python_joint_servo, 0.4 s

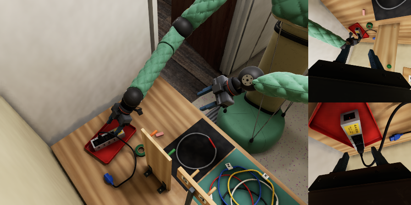R joints 36 28 -31 68 14 -58 40, 1006 -437 116, 60 -22 -77, 34 94 -1, 68. L joints 87 30 -106 111 -135 37 -118, 759 -115 358, 43 -58 -69, 71 69 -13, 56. Torso joints 914. Camera 1287 131 1170, -41 -40 -82, -65 76 -4
right.servo_j([0.625, 0.496, -0.533, 1.180, 0.250, -1.013, 0.700])
right.gripper.move(0.068)
left.servo_j([1.520, 0.517, -1.855, 1.929, -2.360, 0.650, -2.066])
left.gripper.move(0.056)
torso.move(0.914)

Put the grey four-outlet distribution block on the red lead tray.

right.servo_j([0.616, 0.512, -0.525, 1.248, 0.257, -1.067, 0.706])
left.servo_j([1.520, 0.516, -1.855, 1.928, -2.359, 0.649, -2.067])
